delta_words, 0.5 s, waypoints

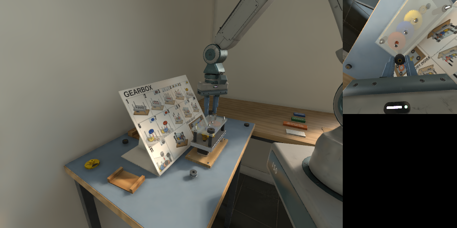R 162 238 630, 0 100 0, -98 0 -21, 25. Base. Camera 1231, -1 37 93, 100 1 0

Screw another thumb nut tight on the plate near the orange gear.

R down 3 cw 1 close 10
